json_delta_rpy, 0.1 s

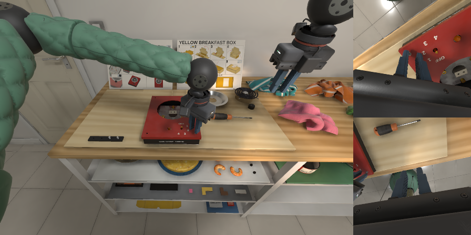R 528 -303 264, 14 0 -99, 0 -100 0, 21. L 514 -63 102, 0 0 -100, 71 71 0, 16. Base. Camera 146 -3 477, 75 2 -66, 2 -100 0

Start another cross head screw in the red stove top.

{"left": {"position": {"x": 1.8, "y": 22.5, "z": 2.4}, "rotation": {"roll": -0.4, "pitch": 0.3, "yaw": 6.9}, "grip": 0.18}}
